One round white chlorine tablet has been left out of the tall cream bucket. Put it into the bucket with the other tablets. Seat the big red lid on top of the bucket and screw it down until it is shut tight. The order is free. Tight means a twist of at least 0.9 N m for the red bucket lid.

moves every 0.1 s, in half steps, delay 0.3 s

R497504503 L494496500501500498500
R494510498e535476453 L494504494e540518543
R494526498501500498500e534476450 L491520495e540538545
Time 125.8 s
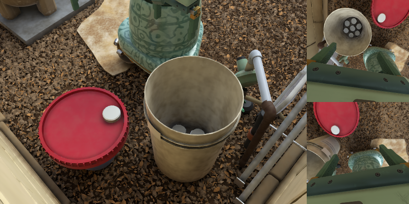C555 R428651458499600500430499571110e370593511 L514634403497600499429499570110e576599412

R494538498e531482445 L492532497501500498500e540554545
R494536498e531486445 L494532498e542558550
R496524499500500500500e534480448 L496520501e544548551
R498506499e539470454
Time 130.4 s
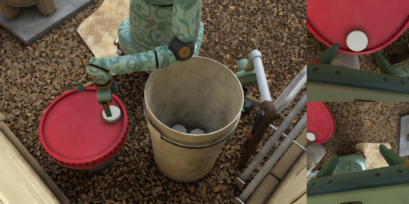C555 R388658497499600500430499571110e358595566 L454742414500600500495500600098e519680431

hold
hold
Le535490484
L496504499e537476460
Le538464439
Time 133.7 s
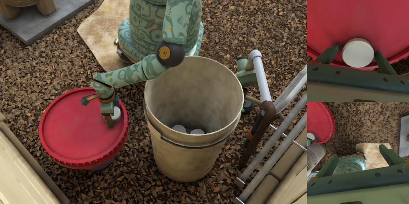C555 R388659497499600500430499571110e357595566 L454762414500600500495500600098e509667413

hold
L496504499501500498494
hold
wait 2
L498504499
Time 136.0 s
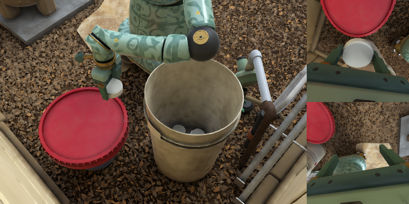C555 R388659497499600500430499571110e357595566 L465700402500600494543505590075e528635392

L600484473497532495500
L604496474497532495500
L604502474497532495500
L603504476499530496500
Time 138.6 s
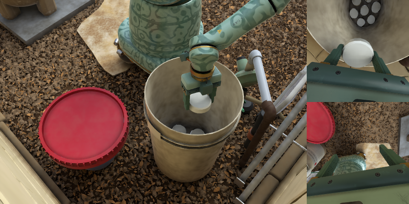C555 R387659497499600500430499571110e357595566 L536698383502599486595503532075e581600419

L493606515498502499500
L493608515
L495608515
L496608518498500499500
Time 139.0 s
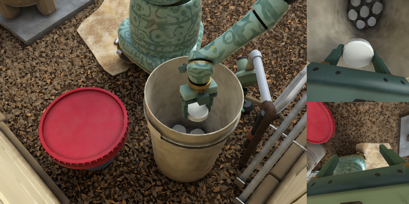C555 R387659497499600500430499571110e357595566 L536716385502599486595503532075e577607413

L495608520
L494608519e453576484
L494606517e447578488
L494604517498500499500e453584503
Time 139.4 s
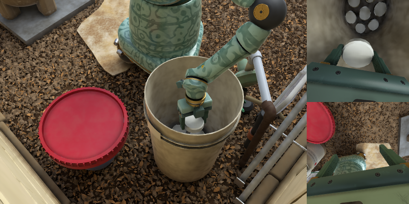C555 R387659497499600500430499571110e357595566 L535740387502599485595503531075e568621405

L495606521
L495604521498498499500
L495602521
L495604521498500499500
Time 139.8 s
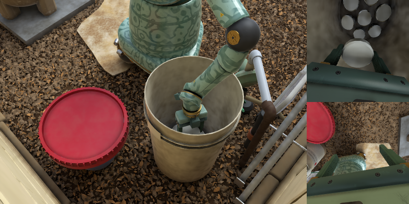C555 R387659497499600500430499571110e357595566 L535764391502599485595503531075e556638402

L495594520
L495584521
L496562518
L499544515501498498535
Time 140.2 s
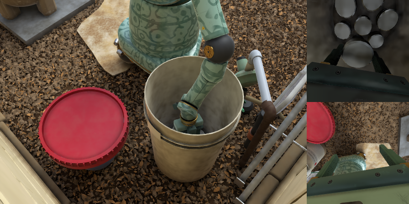C555 R387659497499600500430499571110e357595566 L534787395502599484595503531075e544658409

L494522506500500500500
L484502497
hold
hold
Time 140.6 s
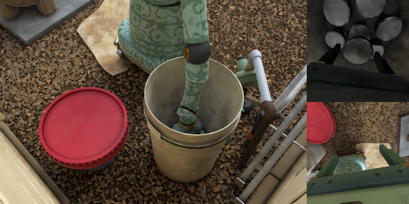C555 R388659497499600500430499571110e357595566 L534801399502599485595503532104e531673422

hold
hold
L508476503499498497500
L506456496
L499436483
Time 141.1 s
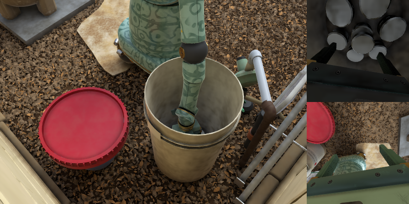C555 R387659497499600500430499571110e357595566 L533801398502599484595503532110e529675423

L498418482
L501400479502500501500
R497502497 L501394479
L500394481502504501500
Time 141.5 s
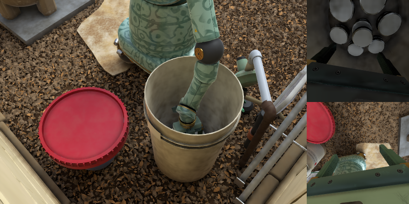C555 R388659497499600500430499571110e357595566 L534791396503599483595503532110e539667416

L498392480503510499500
L500392481503518497500
L499392483504524495500
L499394485504528495500
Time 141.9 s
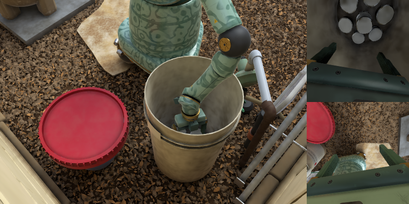C555 R388659497499600500430499571110e357595566 L535768392502599484595503530110e553647405

L499392485504530495500
L499394489504530495500
L499394491504530495500
L497394490504528495500
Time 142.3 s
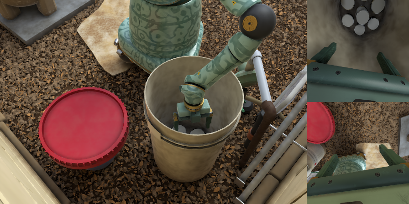C555 R388659497499600500430499571110e357595566 L535744388502599485599499512110e563627403

L496392492504530495500
L494392494504530495500e549442555
L494392494504530495500
L485398499506530496500
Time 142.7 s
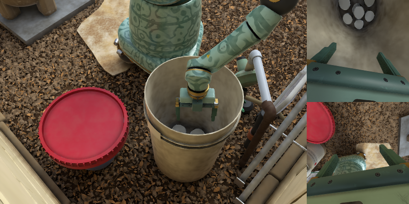C555 R388659497499600500430499571110e357595566 L536720384502599485599496490110e573612409

L466402506506530496500
L440418514503530497500
L413444526504530495500
L396472534504530495500
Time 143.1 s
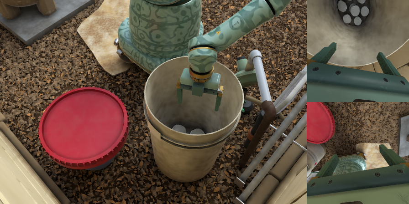C555 R388659497499600500430499571110e357595566 L535697383502599486594493467110e581602418

L387490540504530495500
L387496542504530495500
L387498542504528495500
L387498542503528497500
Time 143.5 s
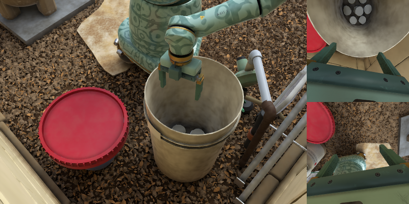C555 R388659497499600500430499571110e357595566 L518685388502599486584491447110e577603414

L389498541501530496500e448532468
L392496539496530499500e448520472
L390496539490530505500
L389496536486530510500
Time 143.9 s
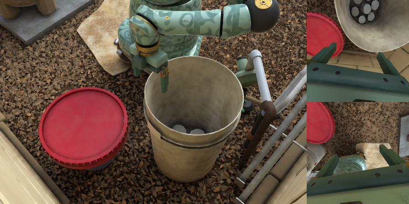C555 R388659497499600500430499571110e357595566 L495684397502599486570489430110e561618400

L389496536484530511500
L392500538482530509500
L392508537478530507500
L400522540478530508500
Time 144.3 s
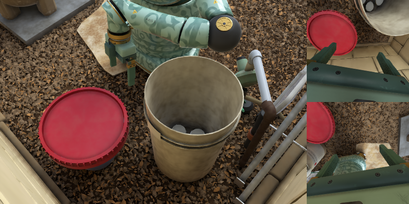C555 R388659497499600500430499571110e357595566 L472683404494597477552484416110e538627391

L412544542478530508500
L427566541477530507500
L449584540477528505500
L464594538475528504500
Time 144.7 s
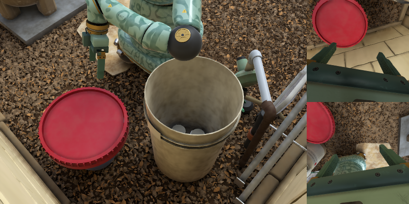C555 R388659497499600500430499571110e357595566 L450685412482592464533472410110e515635391

L473598535473528504500
L480602535473528504500
L483604537472526501500
L487602538472526501500
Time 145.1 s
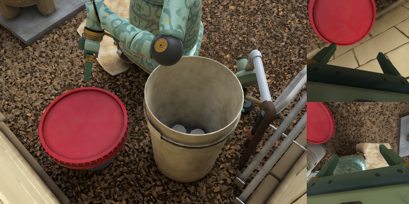C555 R388659497499600500430499571110e357595566 L440702421470583453515456412110e505650399

L493600540470526501500
L502600545470526501500
L509596549471524499500
L516594552469522498500e505542554
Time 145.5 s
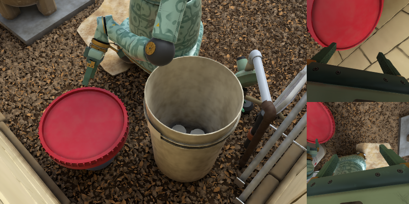C555 R388659497499600500430499571110e357595566 L436723429459572443500438422110e500661409

L523590552469520498500e507542561
L524582548472518497500
L518566540476514496500
L513546530484510497500
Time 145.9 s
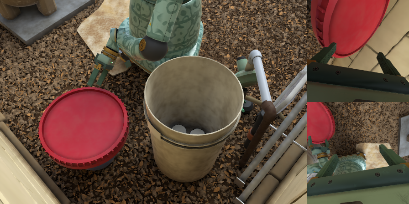C555 R388659497499600500430499571110e357595566 L438742439449557435488421440110e496672423

L507526517
hold
L498506499501500498500
hold
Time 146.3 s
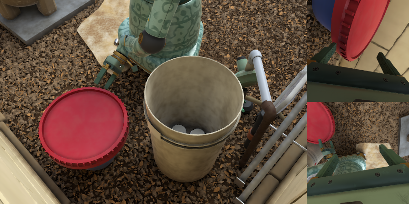C555 R388659497499600500430499571110e357595566 L442754447444548432482413454110e494679439

L499512497
L499528496
L500544494
L499552489
L494548485e518510510
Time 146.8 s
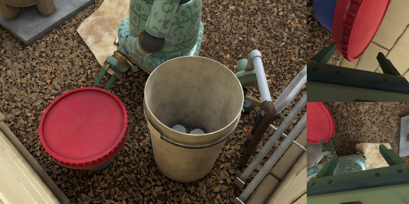C555 R388659497499600500430499571110e357595566 L442754446444548432481413454110e494679439

L489538482e518506502
L485526482e515504494
L484520484e515502488
L489516488500500500475
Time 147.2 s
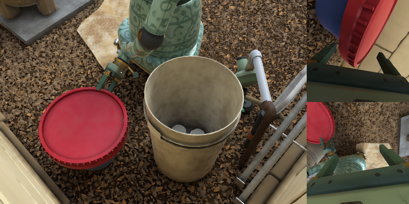C555 R388659497499600500430499571110e357595566 L442763444444548432481413454110e494681446

L493508496
L496500501501500498460
L498496499501500498477
L498496499
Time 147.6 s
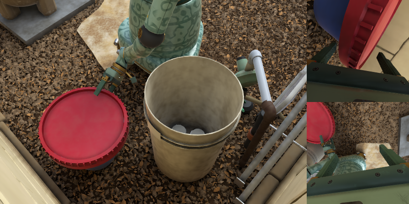C555 R388659497499600500430499571110e357595566 L440766441444548432482413454108e494682448

hold
hold
L497506501500500500460
L497506501500500500460
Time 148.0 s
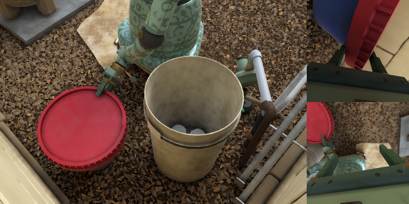C555 R388659497499600500430499571110e357595566 L440765440445548432481413454062e494681446

L497508501500500500490
L497508501500500500490
L498508499502500501490
hold
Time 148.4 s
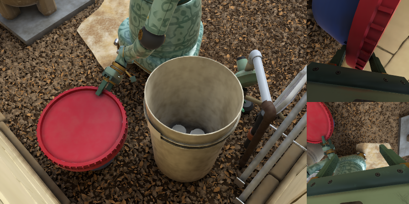C555 R388659497499600500430499571110e357595566 L439764440445548432481413454058e494681446

hold
L497508501
hold
hold
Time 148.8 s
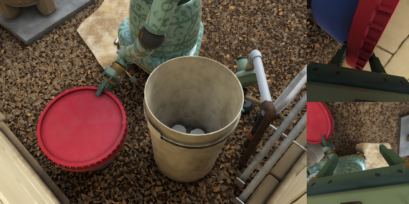C555 R388659497499600500430499571110e357595566 L439764440444547432482413455058e494682446

hold
hold
L500510500
L502512501
L502510501503500499500
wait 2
L499498502503500499500
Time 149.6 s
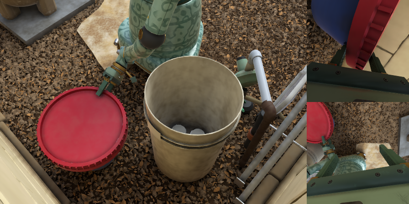C555 R388659497499600500430499571110e357595566 L440765440444547431482412455058e494682447

L499484502500500500500
L497472501497500501500
L496466501495500503500
L496456501492500504460
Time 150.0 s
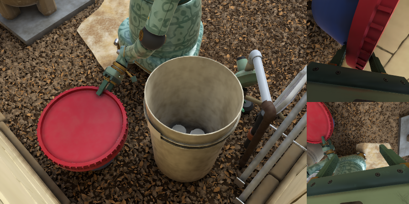C555 R388659497499600500430499571110e357595566 L440763440444547432481413455057e495682445

L498446499490500505490
L499440497487500506490
L496446499485500506490
L496456501488500504500
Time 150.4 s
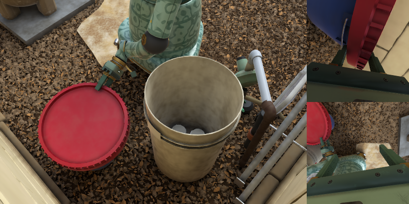C555 R387659497499600500430499571110e357595566 L440754441444545430482411458054e497680439

L496466501490500503500
L496480499
L499496497493500502500
L498504499
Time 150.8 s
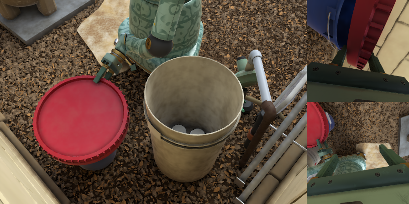C555 R388659497499600500430499571110e357595566 L440743441443539428485408463054e501679435

L497504501493500502500
hold
L498502499493500502500
hold
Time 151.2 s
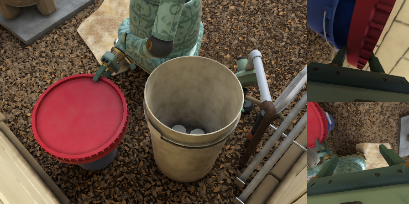C555 R388659497499600500430499571110e357595566 L440741441443538427485408464054e501679434

hold
L498502499495500503500
hold
L498496499493500502500
L500486500e522492474
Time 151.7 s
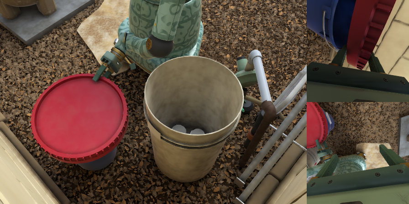C555 R388659497499600500430499571110e357595566 L440741441442537427486407465054e501679434

L500474500493502502500e524490466
L500466500491504501500e532488462
L503456499491506501500e539486460
L504444495491504501500e544482456
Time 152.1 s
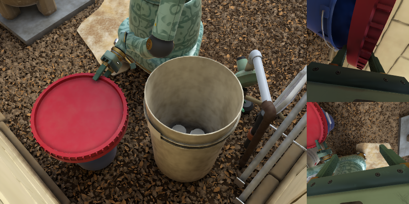C555 R388659497499600500430499571110e357595566 L440739441442536426486407466054e501679433

L506434494489504502500
L509430492489506502500
L513426487489508502500
L516426484489506502500
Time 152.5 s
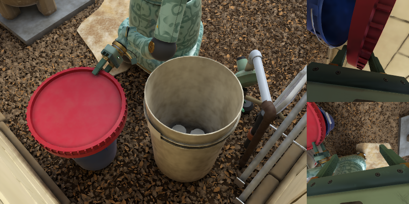C555 R388659497499600500430499571110e357595566 L442729440440534428484406469054e504677427

L519428481491506503500
L520428479492506504500
L525432477493506502500
L534436475493504502500
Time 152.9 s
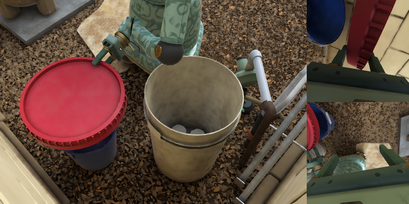C555 R388659497499600500430499571110e357595566 L445713438436531430483405474054e509672419

L544446477495504503500
L554456476495504503500e572442450
L562470479495504503500e581440455
L567480478495504503500e604440468
